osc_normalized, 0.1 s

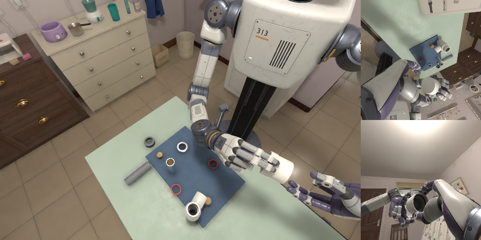R 489 132 1121, 0 100 0, 50 0 87, 51, tips 14 13 124, 24 78 125, 7 79 125, -10 43 56, -22 42 51. L 490 213 1120, 0 -100 0, 0 0 100, 80, tips 15 1 124, 24 -94 126, 6 -94 125, -10 -40 66, -21 -39 59. Base. Camera 720 55 1529, -44 -35 -83, -57 82 -4

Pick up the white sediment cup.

[0.000, 0.000, 0.000, 0.000, 0.000, 0.000, 0.25, 0.000, 0.000, 0.000, 0.000, 0.000, 0.000, 0.000, 0.000, 0.000, 0.000, 0.000, 0.000, 0.000, 0.000, 0.000, 0.002, -0.048, 0.000, -0.001, 0.000, 0.015, -0.67, 0.000, 0.000, 0.000, 0.000, 0.000, 0.000, 0.000, 0.000, 0.000, 0.000, 0.000, 0.000, 0.000, 0.000, 0.000, 0.000, 0.000, 0.000]
